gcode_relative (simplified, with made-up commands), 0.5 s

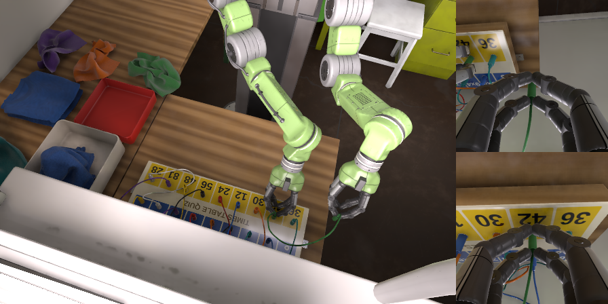R 585 169 70, 51 0 -86, 1 100 0, 0, tips 18 -6 146, 18 7 146, -18 9 147, -18 -8 147. L 570 324 162, 47 -5 -88, 10 99 -1, 0, tips 18 6 147, 18 -7 147, -18 -9 147, -18 9 147. Base. Camera 911 99 942, -46 -13 -88, -30 95 2

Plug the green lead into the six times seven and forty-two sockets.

T1 G91 G1 X-0.2 Y0.1 Z0.6
T2 G91 G1 X-0.3 Y-0.1 Z0.2
